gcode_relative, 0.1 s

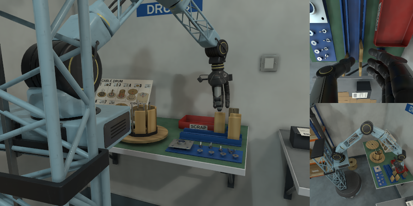R 762 -346 994, 4 -11 -99, 99 -10 5, 34, tips 0 -30 175, 30 27 178, 0 28 178, -30 28 178. Base. Camera -392 -372 1231, 93 30 -20, 30 -95 -1

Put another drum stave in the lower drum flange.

G91 G1 X0.3 Y0.4 Z-7.5 A0.0 B0.0 C0.0 S29.7
M100 (thumb) 0.0 2.7 0.1
M100 (index) 0.0 -3.4 0.6
M100 (middle) 0.0 -3.1 0.0
M100 (ring) 0.0 -3.1 0.1
